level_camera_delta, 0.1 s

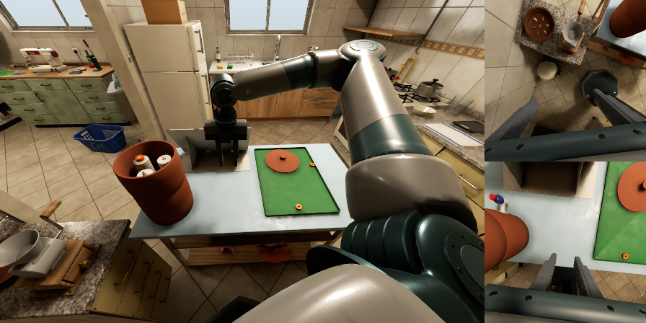R -50 413 435, -1 100 0, 100 1 1, 40. L -574 188 -62, 0 100 0, 86 0 51, 128. Base. Head -31 43. Camera 688, 0 68 73, 100 0 0

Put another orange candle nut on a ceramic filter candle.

R575546494499477500500 L500500500 B500500500
